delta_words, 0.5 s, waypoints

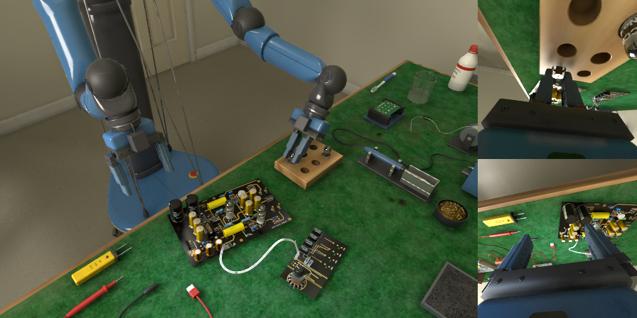R -200 540 532, 24 93 -27, 74 1 67, 94. L 145 632 702, -41 82 -40, 70 0 -72, 20. Camera 678, 0 67 74, 100 0 0

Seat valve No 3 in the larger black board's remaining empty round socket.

R right 0 L right 1 up 1 near 1 ccw 23 close 10
